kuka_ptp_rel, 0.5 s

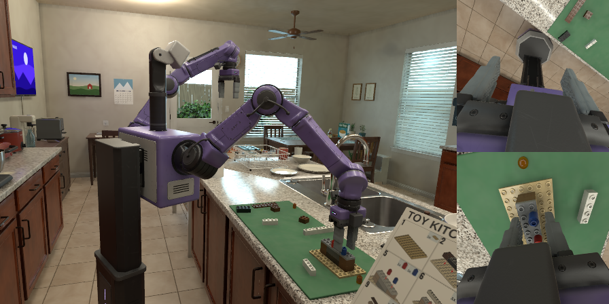R joints 152 30 -49 96 19 -52 67, 331 -630 88, 0 0 -100, -92 39 0, 36. L joints 154 -3 33 39 57 -159 95, 480 94 526, 0 0 -100, 0 -100 0, 94. Torso joints 809. Base. Camera -520 -1046 523, 65 74 -18, 75 -66 3

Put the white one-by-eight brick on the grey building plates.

R: PTP_REL {A1 0.03, A2 -2.82, A3 14.41, A4 1.73, A5 -9.88, A6 -0.07, A7 -14.73}
L: PTP_REL {A1 -0.20, A2 -0.26, A3 -0.05, A4 -0.48, A5 0.70, A6 -0.70, A7 0.64}
